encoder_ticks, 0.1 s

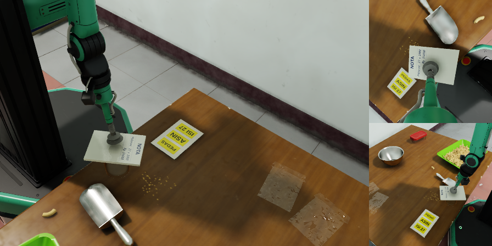R joints 100 22 54 104 -8 -14 -136, 11 -320 122, -1 -25 -97, -70 69 -17, 40. Torso joints 452. Camera -373 -814 803, 58 41 -70, 63 -77 7
3189,2302,2661,3228,1956,1886,496,40,452

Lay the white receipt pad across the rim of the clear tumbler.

3193,2174,2690,3350,1984,1794,461,40,452
